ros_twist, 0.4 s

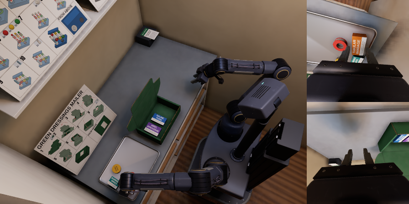R 352 -235 153, 58 1 -81, 0 100 1, 34. L 464 460 47, 21 2 -98, -8 100 0, 49. Base. Camera 131 558 1364, 28 -40 -87, -91 -41 -9

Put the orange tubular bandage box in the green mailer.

right_twist: {linear: {x: 0.000, y: 0.000, z: 0.000}, angular: {x: 0.00, y: 0.00, z: 0.00}}
right_gripper: {position: 0.034}
left_twist: {linear: {x: 0.002, y: 0.001, z: -0.057}, angular: {x: 0.00, y: 0.00, z: 0.00}}
left_gripper: {position: 0.049}
cmd_vel: {linear: {x: 0.000, y: 0.000}, angular: {z: 0.000}}
